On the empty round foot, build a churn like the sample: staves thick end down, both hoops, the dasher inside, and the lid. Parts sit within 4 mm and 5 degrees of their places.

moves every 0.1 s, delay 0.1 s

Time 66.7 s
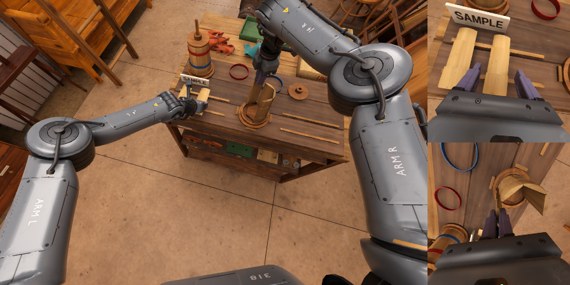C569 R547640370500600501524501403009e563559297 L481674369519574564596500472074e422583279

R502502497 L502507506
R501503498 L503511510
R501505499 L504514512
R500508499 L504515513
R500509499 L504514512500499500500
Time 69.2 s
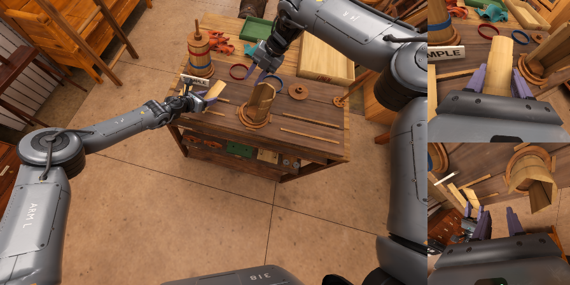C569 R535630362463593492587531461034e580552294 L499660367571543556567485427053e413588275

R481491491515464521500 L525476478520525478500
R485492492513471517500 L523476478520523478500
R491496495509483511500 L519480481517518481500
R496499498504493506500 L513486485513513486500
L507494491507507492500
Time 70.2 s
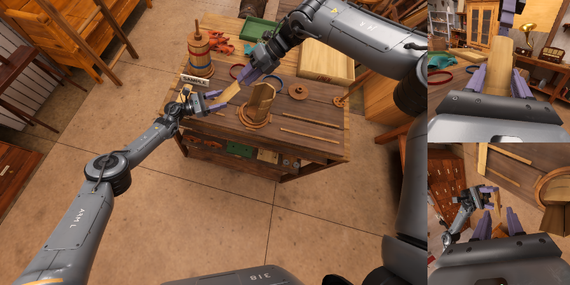C569 R526626358441580486578560518034e589553292 L511646354597490523523500403053e429613269

hold
R497503499
R494507498
R490512497
R487515497
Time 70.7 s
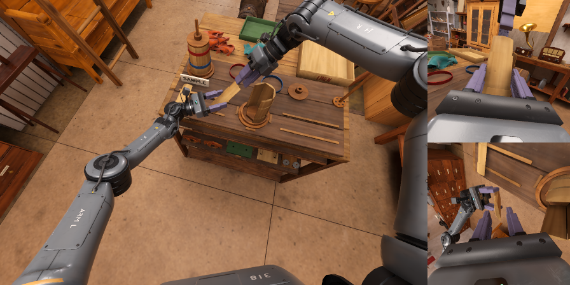C569 R525629357441580486578560518034e589554292 L511646354597490523523500403053e429613269

R490512497
R494507498500500500466
hold
hold
hold
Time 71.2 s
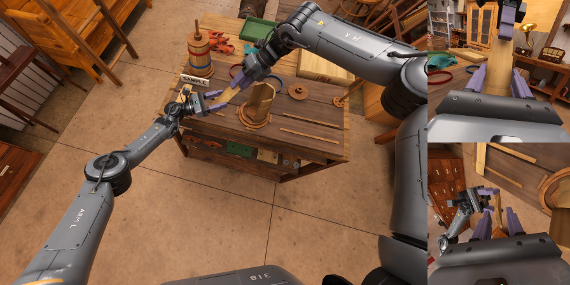C569 R521633356441580486578560518034e588557293 L511646354597490523523500403053e429613269

hold
hold
hold
hold
L500500500500499500521
hold
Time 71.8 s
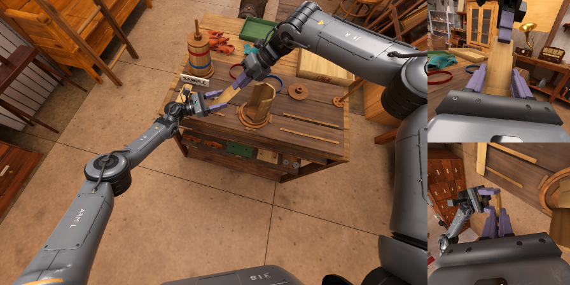C569 R521633356441580486578560518009e588557293 L512647354597490523523500403053e429613269

hold
hold
L500500500
hold
L497500499
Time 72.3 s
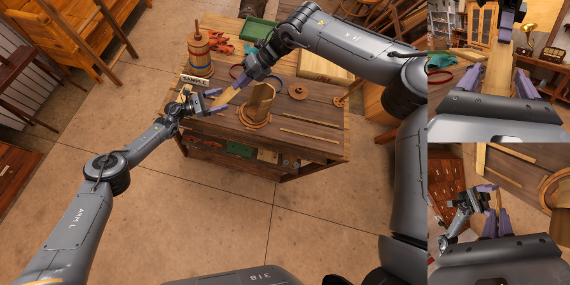C569 R521633356442580486578560518009e588557293 L511647354597490524524500403074e429613269

L485502497
R501500500499501499500 L470505496498498502500
R504502501499504494500 L461511501493494507500
R507504502498508488500 L458516509489489513500
R514507504497514480500e483482501 L460521517484483517500
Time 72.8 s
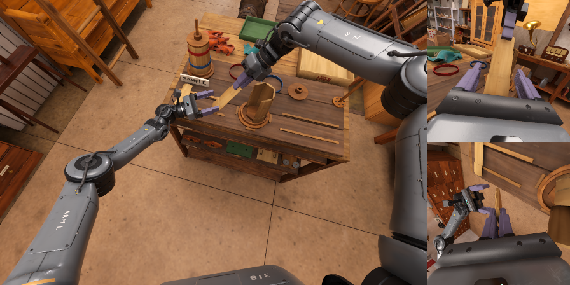C569 R522633357444582487581557515009e587556293 L500649354596496528528496404074e417609268

R520509506498518474500e476482502 L461525522481479520500
R523509506500520472500 L461526523481477521500
R524509506502521473500 L460525523482475521500e491461507
R521507505503517478500 L460525522482473521500
R516505504502512485500 L461524521483473520500
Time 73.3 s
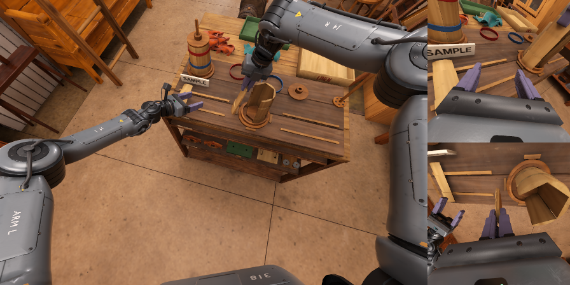C569 R533638359484599497597515483009e575549294 L478663365571542557567485427074e402587270

R510503502501507492500 L463522520486474518500
R505502501 L466518518488475516500
L476512512492482512500
L487507507496490507500
L494504503498495503500
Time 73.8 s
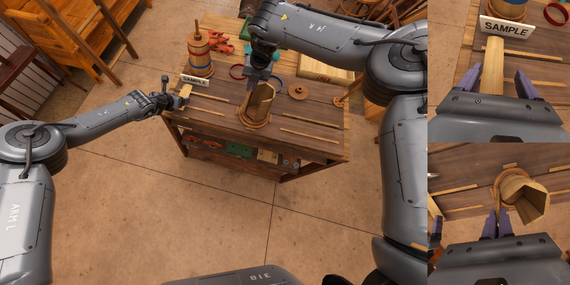C569 R537640360498600501596502472009e570549295 L459673375524573565594498467074e410580276

hold
R500500500
hold
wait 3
R502501500
R503501500500500499500
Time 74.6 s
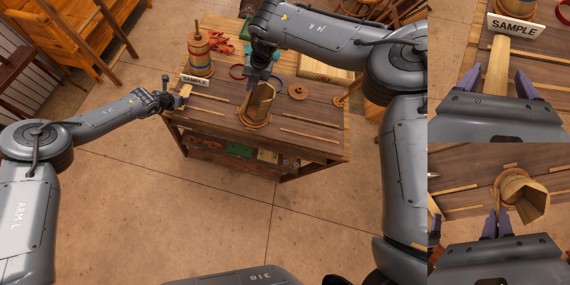C569 R537640360498600500596502472009e571549295 L457674376519574564596500472074e412580277

R505502500 L501503502
R506503500 L502506506
R505504500 L504511510
R502505500 L505514513
R501507500e501508502 L504516513500499500500
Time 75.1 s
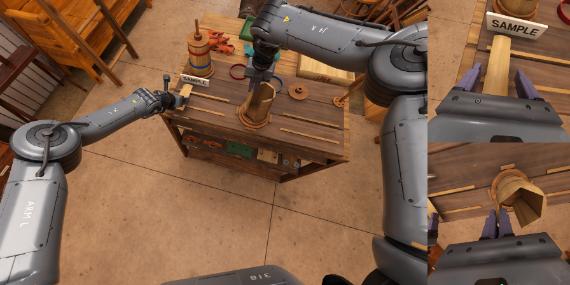C569 R540641360499600500596501472009e572550295 L458677378519574564596500471074e416584277

R500509500e502510502 L504514513
R500508500 L503510509
R500506500500500500525 L502505504500500500468
L500502502
hold
